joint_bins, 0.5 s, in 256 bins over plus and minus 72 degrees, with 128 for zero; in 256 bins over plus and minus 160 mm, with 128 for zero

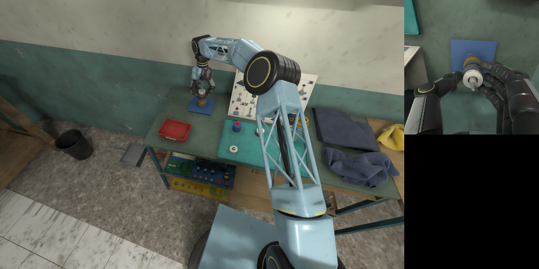R joints -24 60 30 54 -27 71 -49, 768 536 119, 0 0 -100, -15 99 0, 45, tips 0 -32 176, 30 26 177, 0 37 178, -30 26 177. Torso joints 469. Camera 8 231 792, 55 22 -81, 37 -93 0

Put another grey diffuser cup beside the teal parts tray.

128 123 129 124 130 137 126 51 128 126 128 128 129 129 128 129 128 128 129 129 128
